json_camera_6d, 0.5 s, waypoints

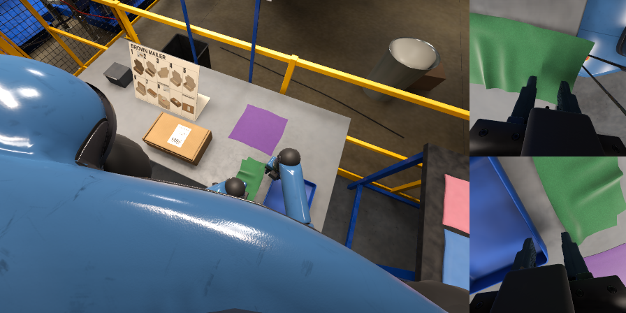R 173 83 851, -7 34 94, -78 -60 16, 40. L 18 174 847, 8 28 96, -42 88 -23, 33. Base. Camera 896, 0 -40 -92
{"right": {"position": [0.173, 0.083, 0.851], "rotation": [-0.619, 0.722, -0.309, -0.782, -0.604, 0.157], "gripper": 0.040}, "left": {"position": [0.018, 0.174, 0.847], "rotation": [0.905, 0.379, -0.192, -0.416, 0.881, -0.225], "gripper": 0.033}, "base": [0.000, 0.000, 0.000]}

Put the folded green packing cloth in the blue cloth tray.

{"right": {"position": [0.174, 0.085, 0.849], "rotation": [-0.730, 0.628, -0.269, -0.680, -0.705, 0.201], "gripper": 0.044}, "left": {"position": [0.011, 0.173, 0.840], "rotation": [0.899, 0.382, -0.214, -0.414, 0.901, -0.131], "gripper": 0.033}, "base": [0.000, 0.000, 0.000]}
